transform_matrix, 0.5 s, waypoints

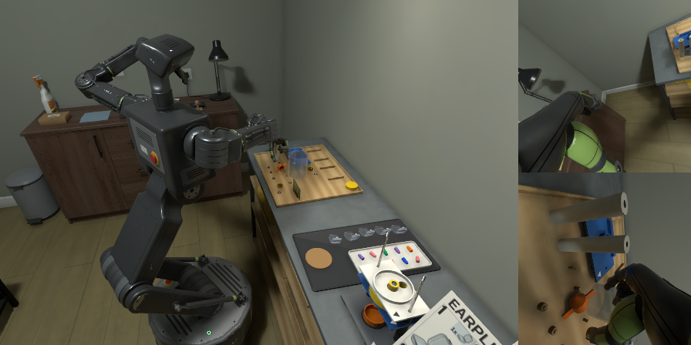R 550 -24 72, -23 -58 -78, 97 -22 -12, 44, tips 15 6 125, 15 87 126, 6 43 74, -10 40 66, -21 39 60. L 314 484 384, 0 0 -100, -100 0 0, 96, tips 15 12 123, 21 -106 124, 4 -106 125, -13 -107 122, -28 -104 102. Base. Camera -376 -891 815, 56 62 -55, 73 -68 -3
right matrix: 0.097 0.968 -0.231 0.550 0.782 -0.218 -0.584 -0.024 -0.615 -0.124 -0.778 0.072; gripper: 0.044; thumb: 0.015 0.006 0.125; index: 0.015 0.087 0.126; middle: 0.006 0.043 0.074; ring: -0.010 0.040 0.066; little: -0.021 0.039 0.060
left matrix: 0.000 -1.000 -0.001 0.314 -1.000 0.000 -0.001 0.484 0.001 0.001 -1.000 0.384; gripper: 0.096; thumb: 0.015 0.012 0.123; index: 0.021 -0.106 0.124; middle: 0.004 -0.106 0.125; ring: -0.013 -0.107 0.122; little: -0.028 -0.104 0.102
base: 0.000 0.000 0.000

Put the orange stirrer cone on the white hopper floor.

right matrix: 0.088 0.970 -0.227 0.550 0.785 -0.208 -0.583 -0.024 -0.613 -0.127 -0.780 0.036; middle: 0.006 0.044 0.075
left matrix: 0.000 -1.000 0.000 0.314 -1.000 0.000 0.000 0.484 0.000 0.000 -1.000 0.384
base: 0.000 -0.001 0.000
